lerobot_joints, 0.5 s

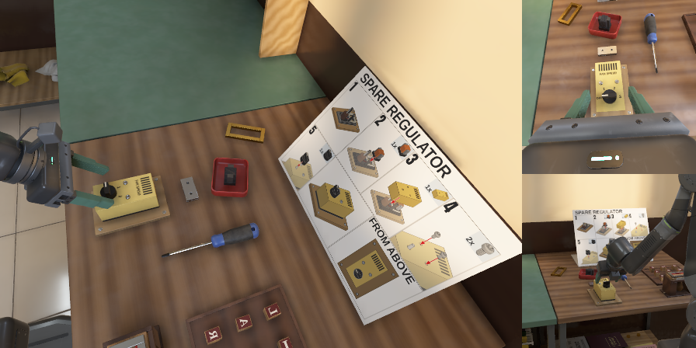R joints 35 17 125 -73 31 -66, 313 -339 834, 5 -64 -76, -100 -7 0, 70. Torso joints 274. Camera -70 -470 1363, 52 -27 -81, -30 -95 12
{"j1.pos": 35.4, "j2.pos": 17.1, "j3.pos": 124.7, "j4.pos": -73.2, "j5.pos": 31.3, "j6.pos": -66.5, "grip.pos": 64, "t1.pos": 274.1}

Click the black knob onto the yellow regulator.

{"j1.pos": 23.1, "j2.pos": 3.7, "j3.pos": 120.0, "j4.pos": -50.5, "j5.pos": 48.0, "j6.pos": -84.6, "grip.pos": 64, "t1.pos": 274.1}
